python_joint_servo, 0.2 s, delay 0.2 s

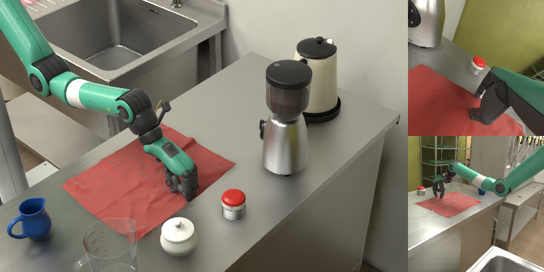R joints -1 36 69 -1 -67 1, 848 31 921, 1 0 -100, 100 0 1, 16, tips 21 33 153, 23 83 155, 9 54 93. Camera 1729 -768 2027, -55 56 -61, 73 68 -4
arm.servo_j([-0.016, 0.622, 1.201, -0.011, -1.165, 0.014])
arm.gripper.move(0.016)
arm.move_thumb(0.021, 0.033, 0.153)
arm.move_index(0.023, 0.083, 0.155)
arm.move_middle(0.009, 0.054, 0.093)

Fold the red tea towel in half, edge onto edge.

arm.servo_j([-0.018, 0.636, 1.165, -0.019, -1.134, 0.026])
arm.gripper.move(0.008)
arm.move_thumb(0.021, 0.037, 0.153)
arm.move_index(0.024, 0.076, 0.155)
